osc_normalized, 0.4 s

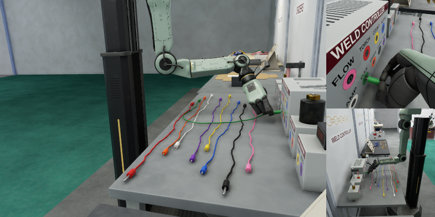R 547 -40 29, 53 8 -85, -8 -98 -15, 0, tips 22 53 128, 24 73 130, 8 54 76, -14 52 67. Base. Camera 362 -1217 364, -23 94 -25, 97 23 -5

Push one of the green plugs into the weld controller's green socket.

[0.055, -0.002, 0.005, 0.000, 0.000, 0.000, 1.00, 0.000, 0.000, 0.000, 0.000, 0.000, 0.000, 0.000, 0.000, 0.000, 0.000, 0.000, 0.000, 0.000, 0.000, 0.000]
